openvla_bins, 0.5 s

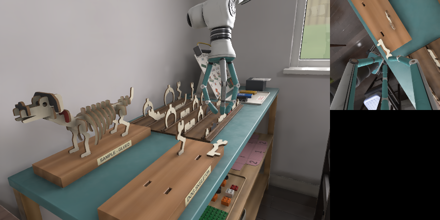R 169 0 660, 2 100 5, 12 -5 99, 22, tips 0 -18 200, 15 8 200, -15 9 200. Base. Camera 342, -5 -96 -29

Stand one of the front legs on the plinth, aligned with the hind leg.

138 138 143 71 130 134 33 128 128 128 128 128 128 128 128 128 128 128 128
